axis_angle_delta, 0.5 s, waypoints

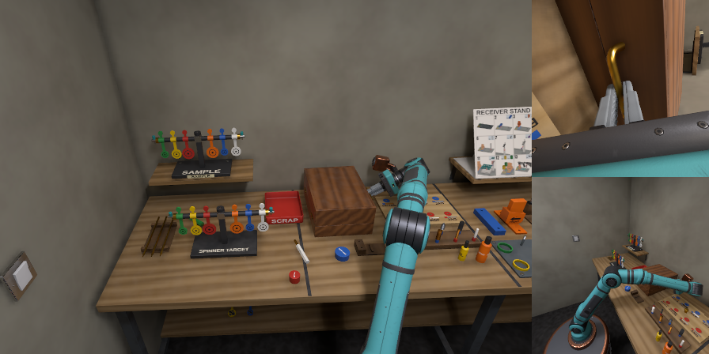R 627 -548 88, 41 76 -50, 23 44 87, 10. Base. Camera -215 454 939, 74 -42 -52, -51 -86 -4

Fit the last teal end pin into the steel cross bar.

position: 0.6 0.9 4.6; rotation: -0.86 0.51 -0.09 4.1; gripper: 0.0
base: 0.0 0.0 0.0
